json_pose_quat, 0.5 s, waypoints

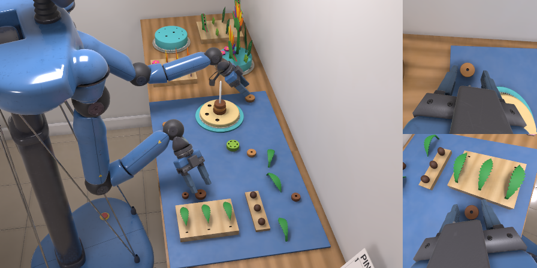R 382 -355 889, 18 -64 -74, -96 -27 0, 53. L 794 75 895, 60 -27 -76, -42 -91 0, 57. Base. Camera -82 -1389 2193, 30 67 -68, 91 -41 0
{"right": {"position": [0.382, -0.355, 0.889], "rotation": [0.216, 0.744, -0.565, 0.285], "gripper": 0.053}, "left": {"position": [0.794, 0.075, 0.895], "rotation": [0.074, 0.915, -0.202, 0.342], "gripper": 0.057}, "base": [0.000, 0.000, 0.000]}

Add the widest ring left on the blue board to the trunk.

{"right": {"position": [0.382, -0.356, 0.889]}, "left": {"position": [0.814, 0.070, 0.890], "rotation": [0.076, 0.913, -0.195, 0.352]}}
